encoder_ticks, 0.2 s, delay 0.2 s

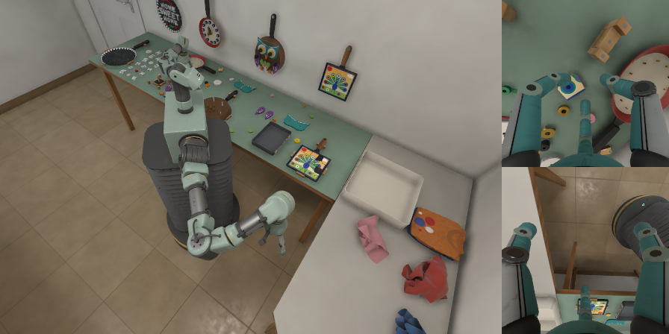R joints 159 93 -134 107 -150 154 23, 311 -538 205, 0 0 -100, -31 95 0, 142, tips 0 -82 147, 71 41 147, -71 41 147. L joints 104 117 -97 51 -139 95 20, -34 880 55, -11 25 -96, -38 88 27, 48, tips 0 32 146, 28 -16 147, -28 -16 147. Torso joints 319. Base. Camera 125 -877 1128, 14 58 -80, 98 -17 5
3861,3101,527,3265,346,3801,2314,142,0,-82,147,71,41,147,-71,41,147,3226,3383,944,2631,470,3131,2274,48,0,32,146,28,-16,147,-28,-16,147,319,0,0,2048

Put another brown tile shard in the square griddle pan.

3861,3101,527,3265,346,3801,2314,142,0,-82,147,71,41,147,-71,41,147,3230,3389,938,2648,469,3130,2285,48,0,33,146,28,-16,147,-28,-16,147,319,0,0,2048
